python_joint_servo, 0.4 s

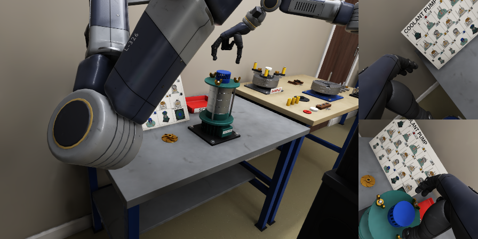R joints 50 80 -87 97 78 -57 4, 521 -130 333, 0 0 -100, 73 68 0, 74, tips 15 2 125, 24 90 126, 6 93 125, -10 40 66, -21 39 60. L joints 92 41 -67 127 47 -94 8, 383 329 336, 0 0 -100, -100 0 0, 96, tips 15 12 123, 21 -106 124, 4 -106 125, -13 -107 122, -28 -104 102. Torso joints 708. Base. Camera -222 424 491, 80 -40 -43, -41 -91 8
right.servo_j([0.874, 1.391, -1.513, 1.696, 1.357, -1.001, 0.075])
right.gripper.move(0.074)
right.move_thumb(0.015, 0.002, 0.125)
right.move_index(0.024, 0.090, 0.126)
right.move_middle(0.006, 0.093, 0.125)
right.move_ring(-0.010, 0.040, 0.066)
right.move_little(-0.021, 0.039, 0.060)
left.servo_j([1.606, 0.717, -1.173, 2.220, 0.826, -1.646, 0.138])
left.gripper.move(0.096)
left.move_thumb(0.015, 0.012, 0.123)
left.move_index(0.021, -0.106, 0.124)
left.move_middle(0.004, -0.106, 0.125)
left.move_ring(-0.013, -0.107, 0.122)
left.move_little(-0.028, -0.104, 0.102)
torso.move(0.708)
base.move(0.000, 0.000, 0.000)

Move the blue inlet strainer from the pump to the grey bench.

right.servo_j([0.873, 1.332, -1.565, 1.684, 1.285, -0.958, 0.072])
right.gripper.move(0.057)
right.move_thumb(0.015, 0.006, 0.124)
right.move_index(0.024, 0.088, 0.125)
right.move_middle(0.006, 0.089, 0.125)
right.move_little(-0.021, 0.039, 0.059)
